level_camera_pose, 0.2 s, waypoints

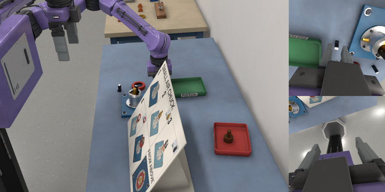R -230 414 846, 0 100 0, -7 0 -100, 94. L 25 776 1170, 0 100 0, -100 0 -4, 26. Base. Camera 835, -3 57 82, 100 5 0
R442603462500600500493500400094 L506694543500600500400500496026 B500500500

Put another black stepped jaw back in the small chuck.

L506700543
